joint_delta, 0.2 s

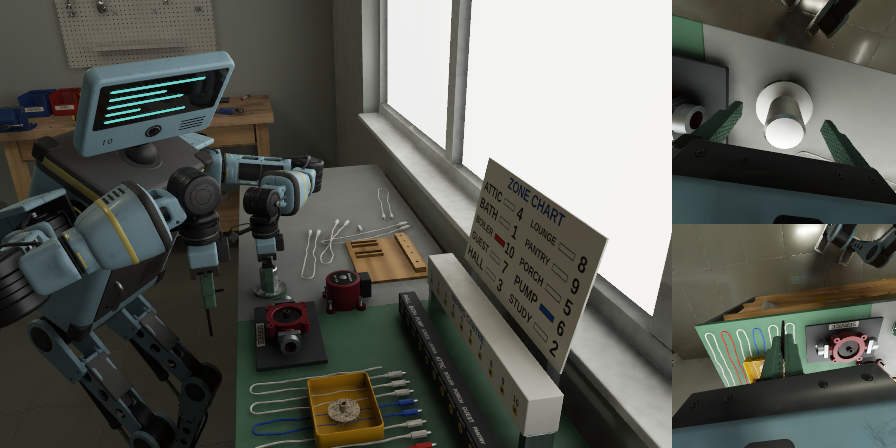R joints 139 54 -85 108 -74 105 -158, 468 -274 225, -1 0 -100, -57 82 0, 4. L joints 110 36 -83 130 83 -97 122, 372 117 48, 0 0 -100, -49 87 0, 110. Torso joints 347. Base. Camera 997 -986 737, -33 85 -40, 94 35 -4

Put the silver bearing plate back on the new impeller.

R500500500500500500500496 L472502479495457516493500 B500500500
